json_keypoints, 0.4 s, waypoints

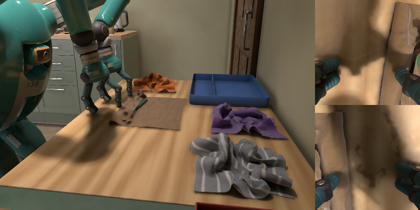R 408 -67 32, 25 0 -97, -97 -1 -25, 71, tips 0 -45 146, 12 44 147, -12 44 147. L 413 56 33, 25 0 -97, 97 0 25, 71, tips 0 44 146, 12 -43 147, -12 -44 147. Base. Camera 710 -861 318, -15 93 -32, 99 16 -1
{"right": {"points": [378.9, -67.5, 148.3, 452.5, -66.9, 43.1, 364.1, -67.5, 20.8], "thumb": [0.0, -44.5, 145.7], "index": [11.5, 43.8, 146.8], "middle": [-11.5, 43.6, 146.8]}, "left": {"points": [383.3, 56.4, 149.2, 457.1, 56.2, 44.3, 369.3, 56.4, 21.7], "thumb": [0.0, 44.3, 145.8], "index": [11.5, -43.3, 146.7], "middle": [-11.5, -43.7, 146.6]}, "base": [0.0, 0.0, 0.000]}

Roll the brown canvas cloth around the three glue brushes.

{"right": {"points": [385.5, -67.4, 145.7, 459.1, -66.7, 40.6, 370.7, -67.2, 18.2], "index": [11.5, 43.9, 146.8], "middle": [-11.5, 43.7, 146.8]}, "left": {"points": [389.9, 56.4, 147.3, 463.9, 56.0, 42.4, 375.7, 56.2, 19.7], "thumb": [0.0, 44.2, 145.9], "index": [11.5, -43.4, 146.7], "middle": [-11.5, -44.1, 146.7]}, "base": [-0.1, 0.0, 0.000]}
